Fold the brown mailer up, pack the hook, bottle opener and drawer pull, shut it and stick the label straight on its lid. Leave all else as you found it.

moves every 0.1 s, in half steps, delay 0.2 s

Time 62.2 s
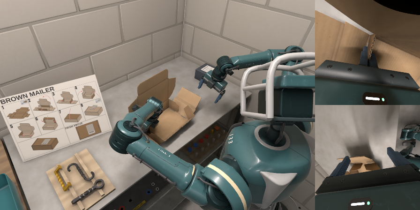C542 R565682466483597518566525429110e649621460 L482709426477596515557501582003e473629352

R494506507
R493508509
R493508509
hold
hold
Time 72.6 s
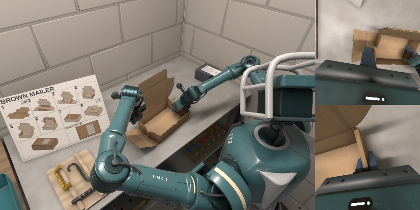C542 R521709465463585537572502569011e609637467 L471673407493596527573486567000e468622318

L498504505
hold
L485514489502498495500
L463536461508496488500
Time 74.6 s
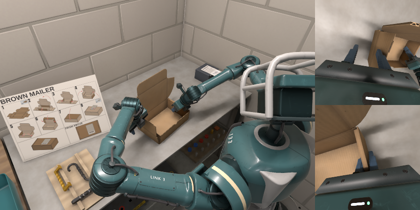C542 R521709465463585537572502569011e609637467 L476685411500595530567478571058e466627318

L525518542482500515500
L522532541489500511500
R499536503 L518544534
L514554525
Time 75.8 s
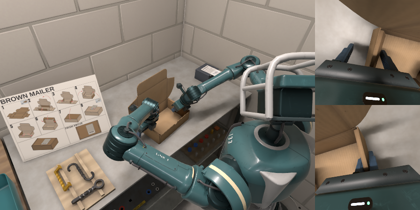C542 R521709465463585537572502569011e609637467 L482706420484597516569499572075e471626344

L495504515507500508475
L494504513505500507500
L490504506505500507480
L483504500505498509500
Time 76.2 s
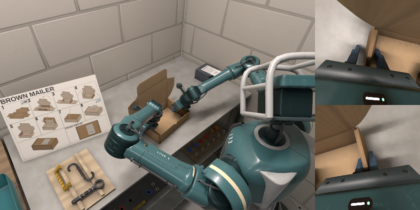C542 R521709465463585537572502569011e609637467 L483706424477594523570499572037e472626346

L479502495503498507470
hold
L486500497
L492500501
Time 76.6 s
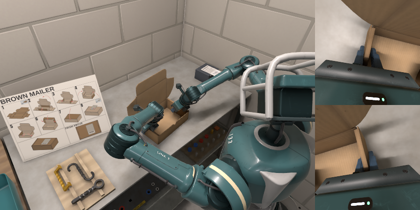C542 R521709464463585537573501569011e608637467 L482706424474593527569498572017e471625345

hold
L493498503
hold
hold
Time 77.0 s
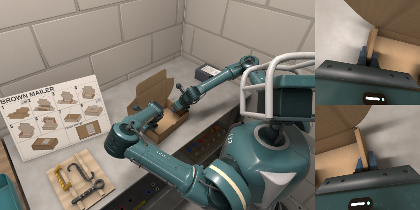C542 R521709464463585537573501569011e608637467 L481706423473593525569501572009e472625345

L494498502502500499508
hold
L494500502
L494502502503498501500
L491510504511498511500
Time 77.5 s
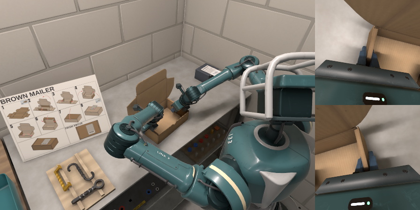C542 R521709464463585537573501569011e608637467 L481706423473593526569500572010e472625345

L491518505518500519500e490518495
L493526505517500515500e489526498
L496534501510500509500
L496536501505500507500
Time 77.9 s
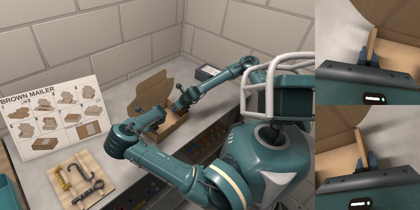C542 R521709464463585537573501569011e608637467 L480706424464587534569500572010e471626345

L498538501505500502500
L498538501
hold
hold
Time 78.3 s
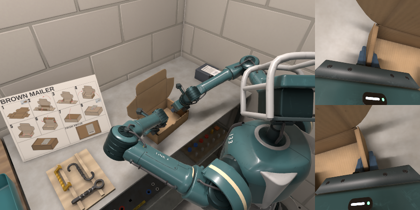C542 R521709464463585537573501569011e608637467 L480708425462585537569500572010e470628345

R499522509502498499515 L498524501500500500516
R495510510499494496500 L498510501497500497500
R490494513499494496500 L498496501496500495500
R487482511497494497500 L497484503496500495500
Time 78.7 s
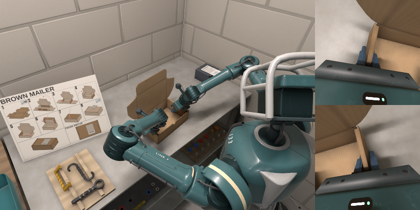C542 R521709464465587535572501569020e608637467 L480708424463586535569500573015e470628345

R489482504497494499500 L497482503
R497486499498498501500 L502484499
R509466490494508500500 L510468492500492496500
R521434483489520500506 L517440483500484489500
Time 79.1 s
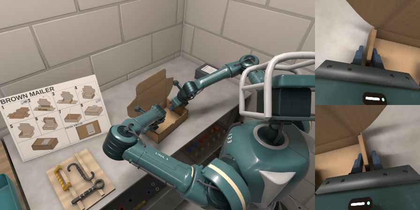C542 R519706466466588532569501572026e608636466 L480706425466588532569500572026e471627344

R534418478484528504500e532456494 L520424475502476484500
R545426478481536505500 L517428467504472481506
R556444485478544509500 L512444459505464481500
R567462491476550509500 L506458448508458477500
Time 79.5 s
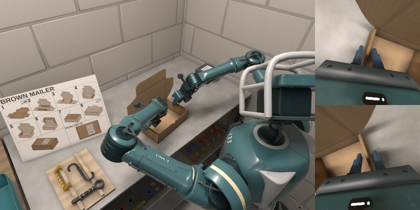C542 R524693462469590529579508560032e612630466 L483693420470591529559494581026e471622339

R573474495476552511500 L502468444510454477500e492492436
R571478496477552513500 L499474442510454477500e493496432
R571478496477552513500 L499478442510454477500e495502431
R571478496476552511500 L499478442510454477500
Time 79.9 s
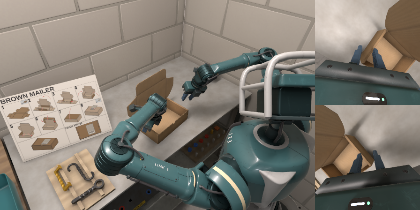C542 R538684461472593524594522526032e625627466 L484684409476593527529480594032e470619328

R571478496478552511500 L498478441510454477500
R571478496478554511500 L497476443510454477500
R571478496477554513500e579512482 L497476443510454477500
R571476496477552513500e577514478 L497476443510456475500
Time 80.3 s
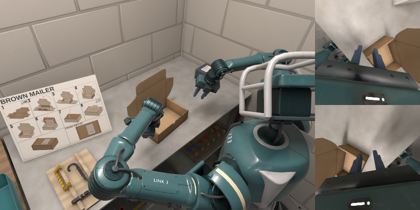C542 R554679460472594520594531484032e641628465 L484679397482594528493470595032e469621312

R571478496476552511500e575522477 L497478443510456477500
R565480496478548511500e568526476 L498478449509458479500
R542488497488530507500 L500488468505472485500
R514496499496512501500 L500496489
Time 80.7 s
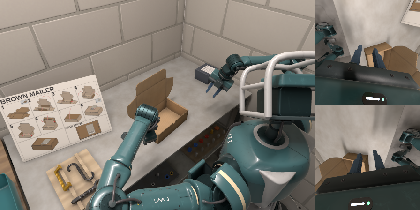C542 R569674459470594516577534445032e657632461 L483674385488594532457467584032e470626297

hold
hold
hold
hold
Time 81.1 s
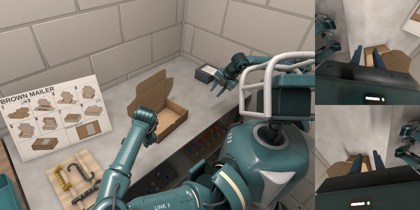C542 R572673459470594515570533437032e663634459 L483673382490594532449468580032e470629292

R502500499 L499500498
R503496497 L501500497
R503496497
L502500499
hold
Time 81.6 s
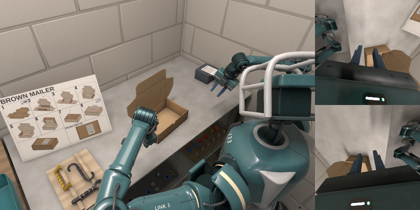C542 R572673458470594515571533437032e663634459 L483673382490594532449468580032e470629292

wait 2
B500502494
B501506479
B502512461
R500500500 B503516446
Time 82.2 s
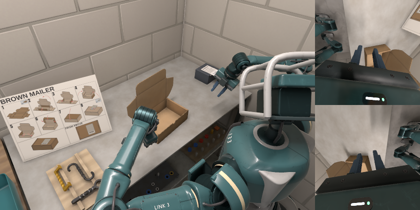C542 R575673458470594516569533436032e665634456 L484672384491594532451468581032e468629294

B504518438
B504518437
B504516443
B503512456
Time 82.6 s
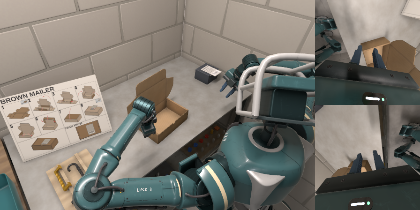C542 R586673456473594520559533426032e673634444 L485673396496594533463468587032e458629307

B502507473
hold
hold
hold
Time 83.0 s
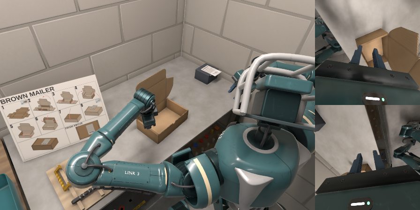C542 R594673454475594523550533420032e681634429 L487673406500594533474468591032e449629323

hold
hold
L482500488497480493500
L464500473492458484500
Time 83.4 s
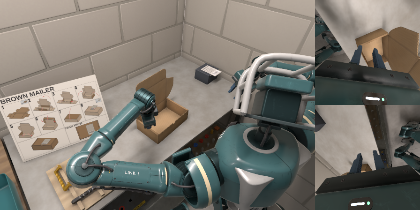C542 R594673454475594523550533420032e681634429 L487673406499594533473468591032e449629323

L455502466490448480500
L457502467490448480500
L457500467490450480500
L457500467490450480500
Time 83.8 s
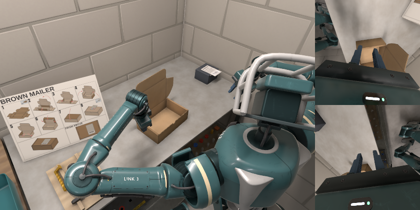C542 R594673454475594523550533420032e681634429 L480673400501596529445476580032e448633318

L458502469490448480500
L458502469490448480500
L458500469490450480500
L455500468490450480500
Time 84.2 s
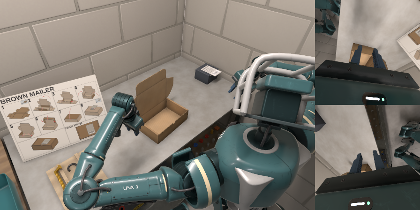C542 R594673454475594523550533420032e681634429 L471673393506597524417491555032e448640312

L453502469491450482500
L450504466491450482500
L441508463490450480500
L429514461490450480500
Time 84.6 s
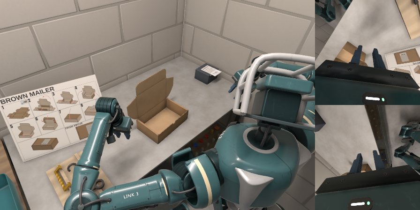C542 R594673454475594523550533420032e681634429 L461673386511597521402507521032e449647306

L415522458491452482500
L406526457492456484500
L401528455492460486500
L399530456493462488500
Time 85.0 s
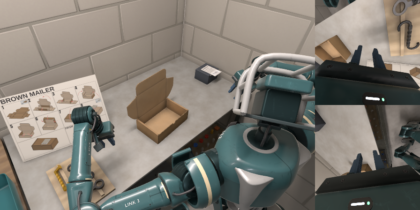C542 R594673454475594523550533420032e681634429 L445677378518596520404522484032e451654300

L399530456493462488500
L399530456492460486500
L399530456492460486500
L405528460493464488500
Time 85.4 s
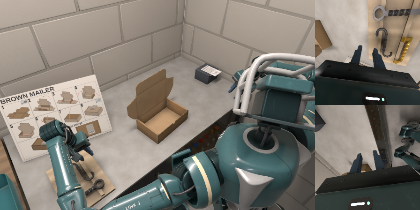C542 R594673454475594523550533420032e681634429 L425683368523595521415531456032e452657298

L439518476495478493500
L477506492
hold
L501500502499500503500
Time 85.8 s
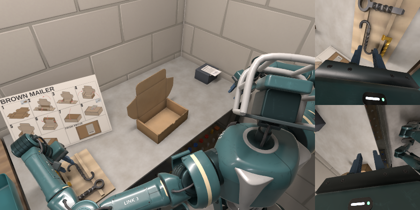C542 R594673454475594523550533420032e681634429 L409687361527593523430536438032e450654301

hold
hold
hold
hold
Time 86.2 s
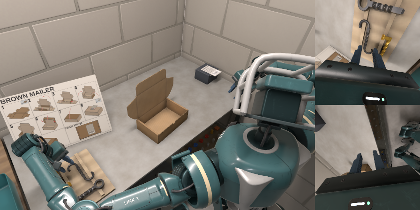C542 R594673454475594523550533420032e681634429 L409687361526594522429534438032e450654301

hold
L501498502
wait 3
L517528504500496500496
L531556507500492500500
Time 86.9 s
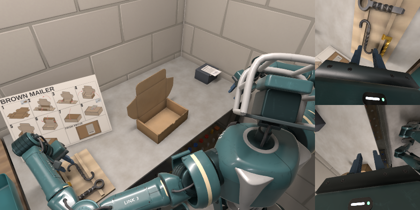C542 R594673454475594523550533420032e681634429 L409687361526594522429534438032e450653301

L533566508500490500500
L527556509502492499500
L521544509
L514536508
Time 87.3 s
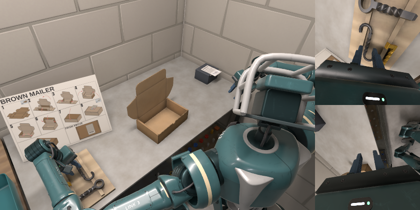C542 R594673454475594523550533420032e681634429 L415698363524594523433534434028e452657297

L507530508
L507528506
hold
L503512503500500500472
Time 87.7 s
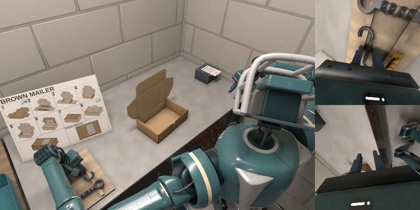C542 R594673454475594523550533420032e681634429 L417705364524594524433534434028e453659295

hold
hold
hold
hold
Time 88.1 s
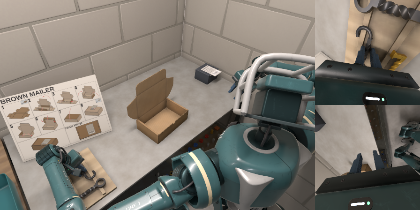C542 R594673454475594523550533420032e681634429 L418706365524594524433534434013e453659295

hold
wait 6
L505478496
L513450495
L533434507501508502500
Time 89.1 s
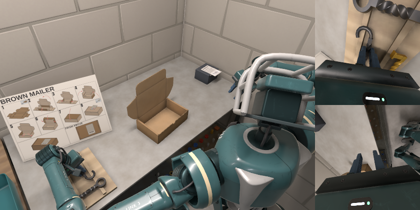C542 R594673454475594523550533420032e681634429 L418706365524594524433534434012e453659295

L557438521500518506500
L581450537500528511500e500506504
L595460547499534515500
L602464553499536515500
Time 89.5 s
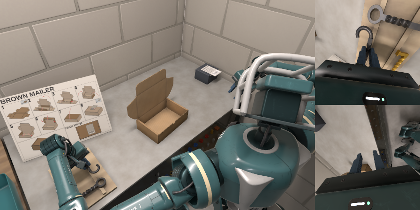C542 R594673454475594523550533420032e681634429 L427693367522595522427532440012e454659294

L605468554499536515500
L602470559501538514500
L600476564501542514500
L593484573500544517500
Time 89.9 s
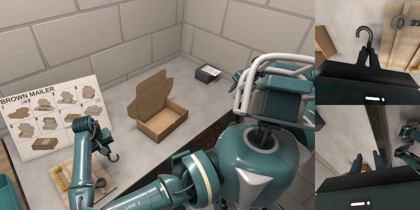C542 R594673454475594523550533420032e681634429 L448686378515597517410521461012e452656297

L587492580501546519500
L583496586502548521500e489426603
L580498591502550521500
L579498592502550521500
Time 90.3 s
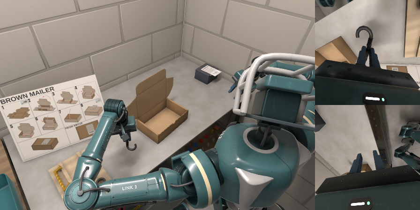C542 R594673454475594523550533420032e681634429 L467683394507599513401508492012e447645312

L577500592502550521500
L577500592502550523500
L579500594502550523500e545452626
L580498595502550521500e556458622
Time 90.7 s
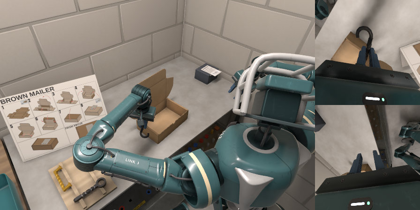C542 R594673454475594523550533420032e681634429 L483683413496599512404492528012e448631337

L576500595502550521500e565470616
L566516592501542519500
L550536586501532514500
L528556573503518507500
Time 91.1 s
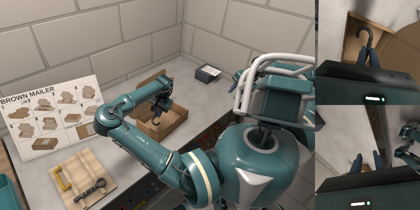C542 R594673454475594523550533420032e681634429 L499684433485598515423479560012e459623363

L509572557503508501500
L499578535
L498574516
L498558507
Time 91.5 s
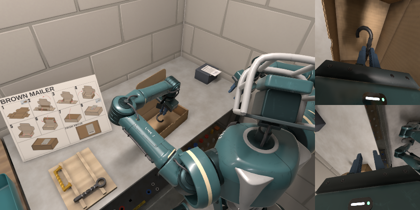C542 R594673454475594523550533420032e681634429 L505696446482597517431475568012e468627378

L499540503
L498520501
hold
hold
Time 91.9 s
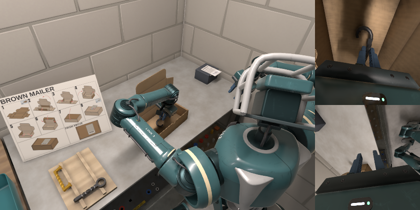C542 R594673454475594523550533420032e681634429 L504707447482597518431475568012e468633381

hold
L500502500500500500513
hold
hold
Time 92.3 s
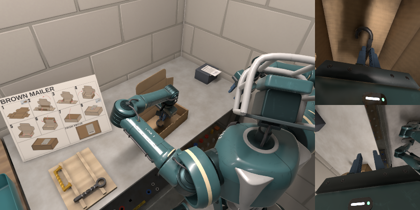C542 R594673454475594523550533420032e681634429 L504707447483597518431475568012e468634381

hold
hold
hold
L502484499
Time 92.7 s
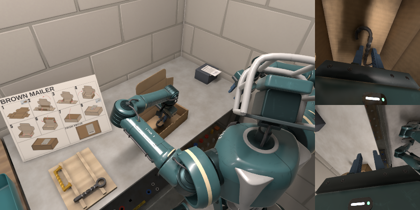C542 R594673454475594523550533420032e681634429 L504708447482597518431475568025e468634382

L503454497e503472492
L502428489e499460481
L501418476e493456471
L494418457500500500507
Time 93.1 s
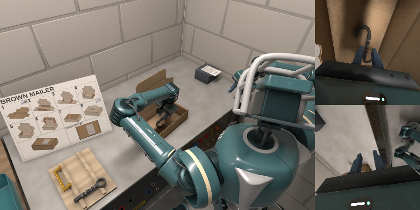C542 R594673454475594523550533420032e681634429 L505701447482597518431475568025e468631381

L484422437497500499500
L467440421497500497500
L446470411496502495500
L431492405494502496500
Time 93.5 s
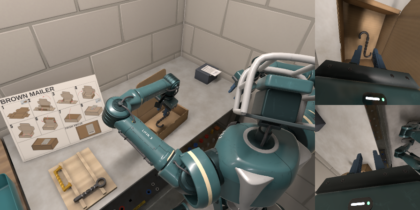C542 R594673454475594523550533420032e681634429 L501683434483597517431476568032e462622367

L426502402492502497500
L426504402492502495500e456532386
L426504404493502494500e464538381
L426504404493504494500
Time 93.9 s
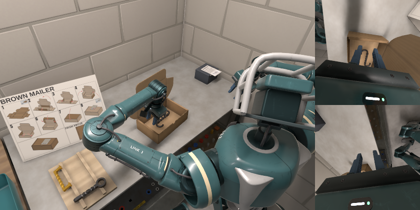C542 R594673454475594523550533420032e681634429 L488682416486598514432480570032e453626351

L424504403494504496500
L424504403494502496500
L424504405492502497500
L424504405492502497500
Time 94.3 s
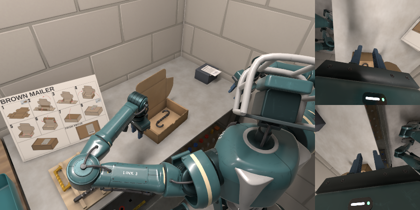C542 R594673454475594523550533420032e681634429 L473683396490599511433485572032e447636325

L424504403494504496500
L424504403494504496500
L422504404492502497500
L422504404492502497500
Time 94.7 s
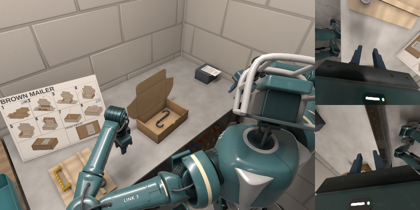C542 R594673454475594523550533420032e681634429 L455683373495600507434491575032e451655299

L422504404492502497500
L421504402492502497500e536516443
L421504402492502497500e537494445
L440502423495502498500e526486462
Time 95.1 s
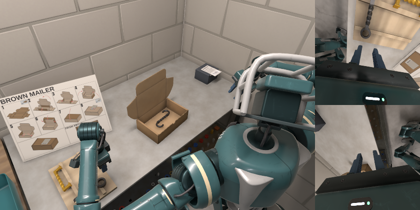C542 R594673454475594523550533420032e681634429 L442684356498600503435496576032e456663290

L470500460e511490485
L489502489
L497500499498500501500
hold
